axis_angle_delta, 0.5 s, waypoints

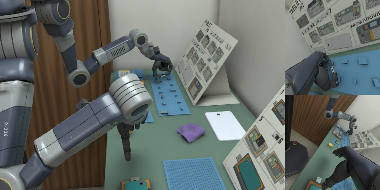R 318 -184 115, 0 9 -100, 3 100 9, 96, tips 15 -12 123, 21 106 124, 4 106 125, -13 107 122, -28 104 102. L 497 432 34, 2 1 -100, -89 -46 -3, 14, tips 18 -26 107, 18 -66 108, 6 -44 65, -10 -41 57, -21 -40 52. Base. Camera 324 -816 559, 5 90 -44, 100 -7 -3

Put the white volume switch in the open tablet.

right position: 0.0 -0.1 0.0; rotation: 0.88 -0.47 -0.04 0.1; thumb: 0.0 0.0 0.0; index: 0.0 0.0 0.0; middle: 0.0 0.0 0.0; ring: 0.0 0.0 0.0
left position: -11.5 -2.4 0.1; rotation: 0.00 0.00 1.00 38.0; gripper: 0.0; thumb: 0.0 -0.4 -0.2; index: 0.1 0.5 -0.2; middle: 0.0 -0.1 -0.2; ring: -0.1 -0.2 -0.2; little: 0.0 -0.2 -0.2
base: 0.0 0.0 0.0
